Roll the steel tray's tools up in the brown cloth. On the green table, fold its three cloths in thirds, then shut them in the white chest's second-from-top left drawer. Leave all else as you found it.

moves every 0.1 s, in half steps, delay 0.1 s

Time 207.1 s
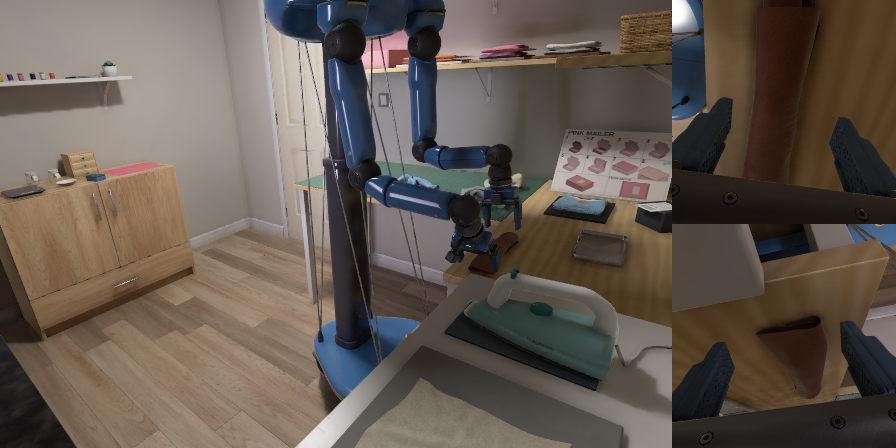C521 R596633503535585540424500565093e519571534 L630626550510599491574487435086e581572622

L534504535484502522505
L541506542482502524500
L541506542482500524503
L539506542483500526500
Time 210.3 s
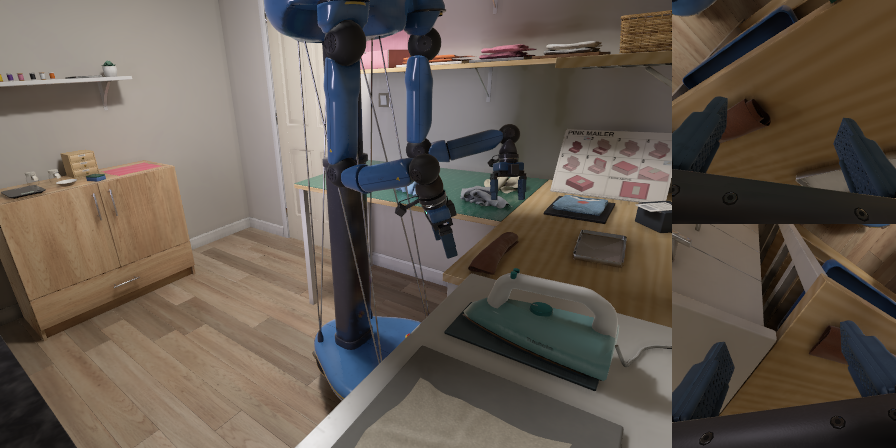C521 R569614494529595506499494600093e502572552 L651616594497595469599508514094e575572626

R454488483496532504500 L492484523504468498500
R454488483498532502500 L492484523504468498500
R454488481498534502500 L492484523504468498500
R454488483498532502500 L490486523504468500500
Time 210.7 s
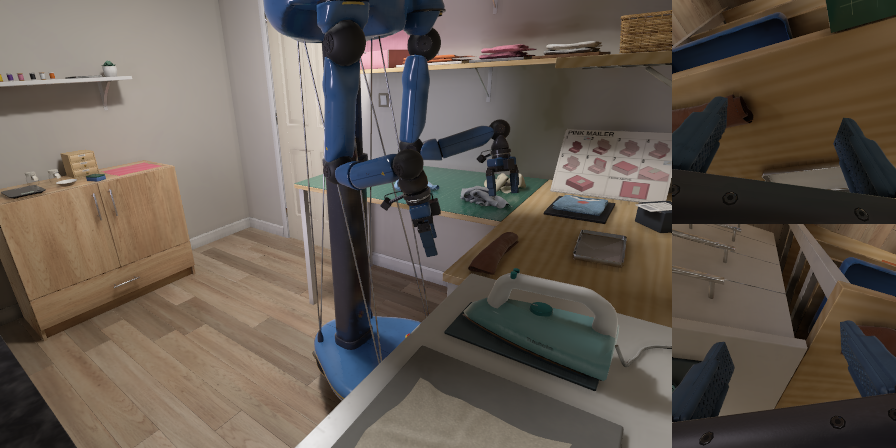C521 R558611490528596497524496597093e500571558 L649613599506596472592505539094e568572627

R452488483498532502500 L492486523504468500500
R450486483496532502500 L494486521504474498500
R454488485496530504500 L495492513502486498500
R475492489498518502500
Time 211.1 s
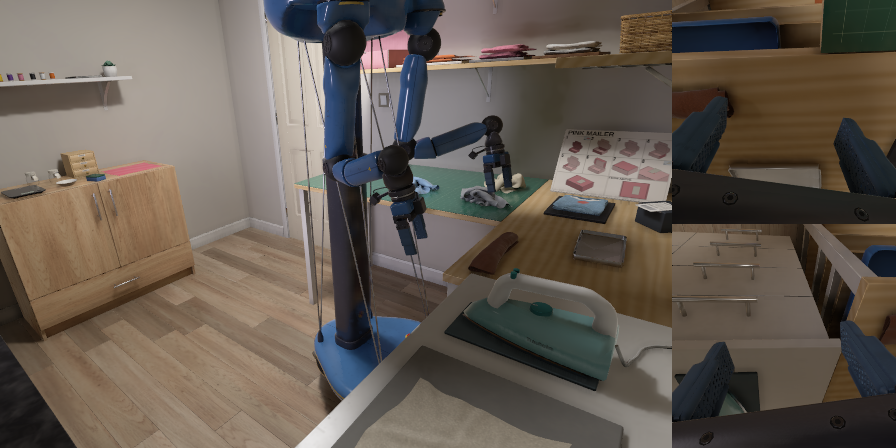C521 R547608487525596489548498588093e499570563 L648609604514596477580503560094e562571628

R493498495500506500500
R500500500
hold
hold
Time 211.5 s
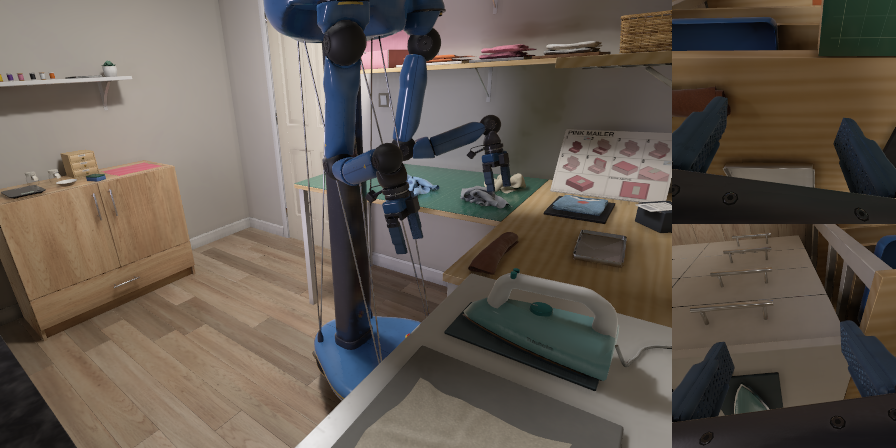C521 R544608485523596487555499584093e500570564 L647609604514596477579503561094e562571628

B500500504
R500500500 B499501512
B497503520
B496504528
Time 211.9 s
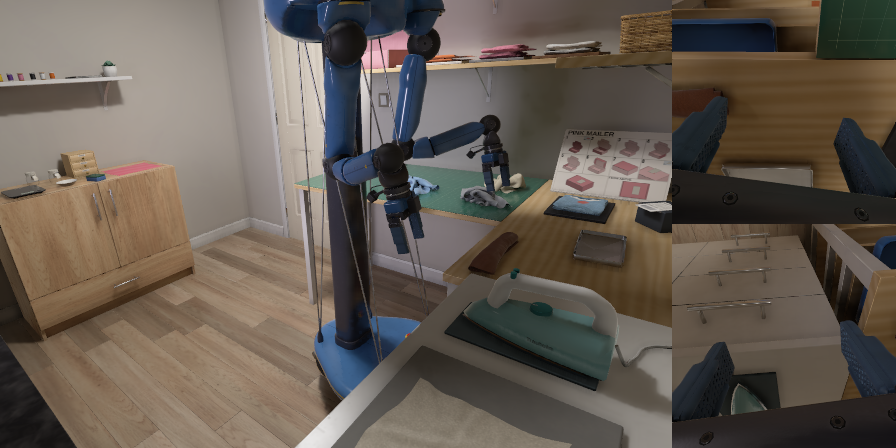C521 R546608486523596487553498585093e501570564 L647609607515596477578503563094e561571630

B495504536
B494505544
B493506550
B493506556
